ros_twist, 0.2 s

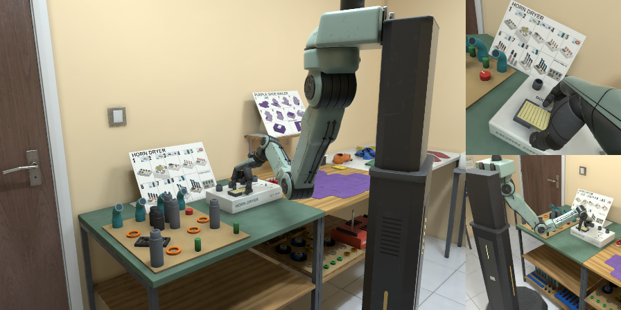R 603 -360 91, 7 21 -98, 96 -28 0, 43, tips 19 12 148, 20 96 150, 8 53 89, -13 49 80. Base. Camera -232 968 584, 54 -82 -21, -84 -55 -2

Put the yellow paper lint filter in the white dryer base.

twist: {linear: {x: 0.000, y: 0.000, z: 0.063}, angular: {x: 0.00, y: 0.00, z: 0.00}}
gripper: {position: 0.042}
thumb: {thumb_x: 0.001, thumb_y: 0.011, thumb_z: 0.000}
index: {index_x: 0.000, index_y: 0.000, index_z: 0.000}
middle: {middle_x: 0.000, middle_y: 0.000, middle_z: 0.000}
ring: {ring_x: 0.000, ring_y: 0.000, ring_z: 0.000}
cmd_vel: {linear: {x: 0.000, y: 0.000}, angular: {z: 0.00}}
